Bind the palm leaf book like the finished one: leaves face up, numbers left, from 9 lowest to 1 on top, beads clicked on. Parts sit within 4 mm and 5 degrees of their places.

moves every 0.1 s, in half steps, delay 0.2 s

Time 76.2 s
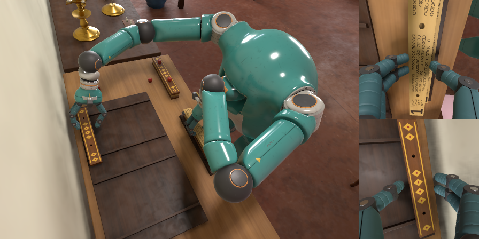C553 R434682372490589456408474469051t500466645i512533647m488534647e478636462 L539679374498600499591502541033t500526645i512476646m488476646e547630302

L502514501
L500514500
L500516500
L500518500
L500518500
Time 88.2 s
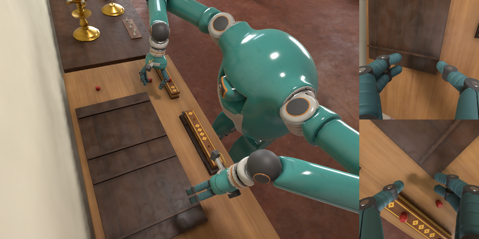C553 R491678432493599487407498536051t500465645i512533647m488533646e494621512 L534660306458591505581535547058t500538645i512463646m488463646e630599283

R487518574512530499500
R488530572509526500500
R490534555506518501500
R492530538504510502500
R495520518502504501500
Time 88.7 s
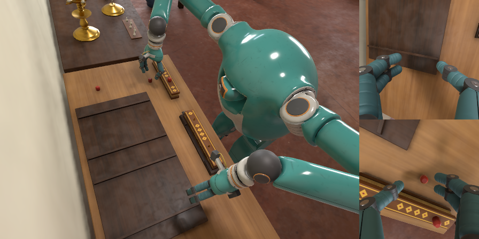C553 R487683452491600499420494559051t500465645i512533647m488533646e506610524 L534660306458591505581535547058t500538645i512463646m488463646e630599283

hold
R500500500
hold
R501502498501500498500t500504500i500496500m500496500
R502518496505500496500t500511500i500489500m500489500
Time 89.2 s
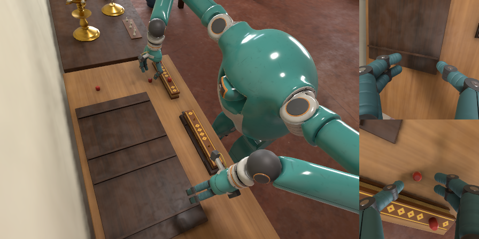C553 R486686456491600500422493562051t500465645i512533647m488533646e509608526 L534660306458591505581535547058t500538645i512463646m488463646e630599283

R502534496506500492500t500504500i500497500m500497500
R500540500504500493500t500502500i500498500m500498500e481526488
R500538500502500496500t500501500i500499500m500499500e487518491
R500530500t500508498i500493499m500494499
R500522500t500503500i500496500m500497500
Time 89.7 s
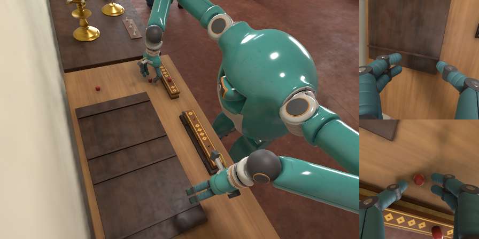C553 R486693456496600503421494562040t500471645i512528647m488528647e505614524 L534660306458591505581534547058t500538645i512463646m488463646e630599283

R500514500t500502500m500498500
Rt500507499i500495499m500495499
Rt500512497i500490497m500490497
Rt500513496i500489497m500489497
R498506504t500509498i500493498m500493498
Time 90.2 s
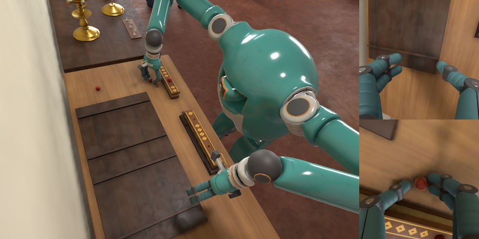C553 R487696455496600503421495561028t500477644i512522646m488523646e504616523 L535660306458591505581535547058t500538645i512463646m488463646e630599283

R499498502t500510497i500491498m500491498
R499494502t500512496i500490497m500490497
R499494502t500512496i500489497m500489497
Rt500512495i500489496m500489496
Rt500513495i500488496m500488496
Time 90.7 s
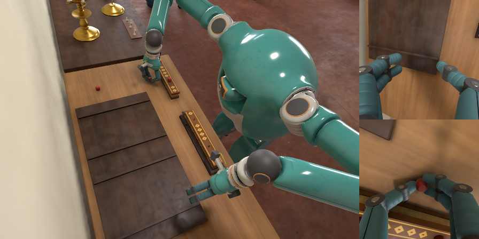C553 R487696455496600503421494561008t500488641i512514644m488514644e504616523 L534660306458591505581535547058t500538645i512463646m488463646e630599283

hold
hold
R500498500t500514494i500488496m500488496
R500488500
R500474500
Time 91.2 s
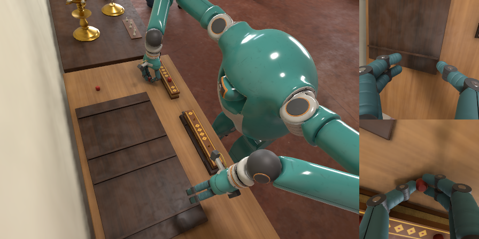C553 R487696456495600504421494561008t500488642i512513645m488513645e504615523 L534660306458591505581535547058t500538645i512463646m488463646e630599283

R502454501t500515493i500486494m500487495
R503438495
R506428476500492500500
R511430452500484500500
R512456423500478500500
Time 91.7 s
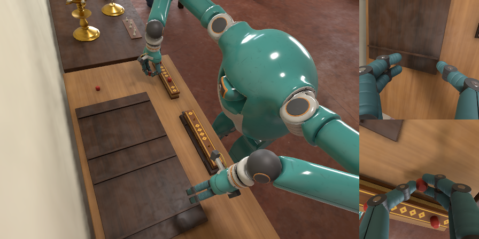C553 R487682453495600503420494560007t500489643i512513645m488514645e506611523 L535660306458591505581535547058t500538645i512463646m488463646e630599283

R509486403501474498500
R509500395501472498500e417562399
R516502394500474500500e430546390
R522500395499476502500
R529500398500476500500
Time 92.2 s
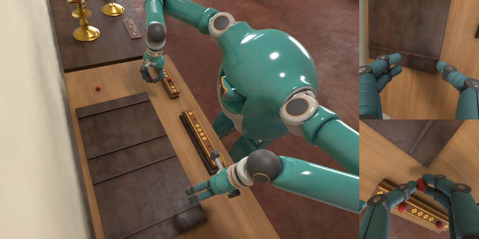C553 R490677431495600502409495541007t500489643i512513645m488513645e490622507 L534660306458591505581534547058t500538645i512463646m488463646e630599283

R537502400500476500500e464512385
R544502401500478500500e474492388
R552500407500478500500e484496391
R559500411498476499500e493500391
R567502417498474499500e499484396
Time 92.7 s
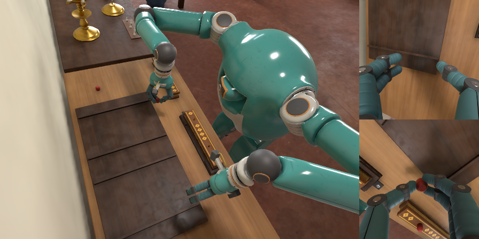C553 R500677403494600502402494520007t500489643i512513645m488513645e478628475 L534660306458591505581535547058t500538645i512463646m488463646e630599283

R573500423500474500500e508480396
R580500431500474500500e516492398
R585502438498472499500
R593502446498470499500
R594500452500468500500
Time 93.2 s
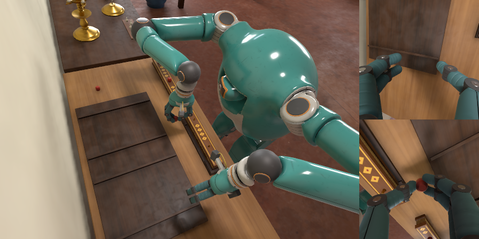C553 R519677382494600501400494495007t500489643i512513645m488513645e479625445 L535660306458591505581535547058t500538645i512463646m488463646e630599283

R592502457500466500500
R584502462498466499500
R566500468498472499500
R542500474500480500500
R521500486500490500500
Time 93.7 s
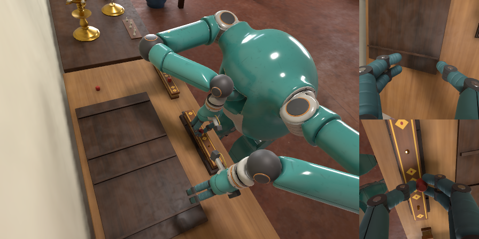C553 R544678370494600498406494465007t500489643i512513645m488513645e489625420 L535660306458591505581535547058t500538645i512463646m488463646e630599283

hold
R500500500
hold
R500500496
R505502485
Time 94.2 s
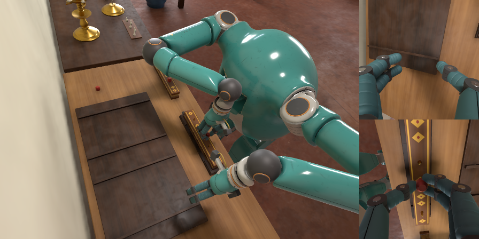C553 R548678367494600498409494459007t500489643i512513645m488513645e493625415 L534660306458591505581535547058t500538645i512463646m488463646e630599283

R514504473
R515504470
R513504471
R506508483
R503512495
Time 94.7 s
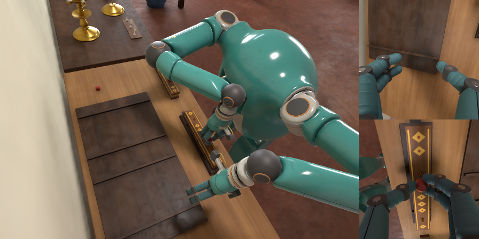C553 R550678361494600498409494459007t500489643i512513645m488513645e496625411 L535660306458591505581535547058t500538645i512463646m488463646e630599283

R500514500
R500514500
R500514500
R500514500
hold
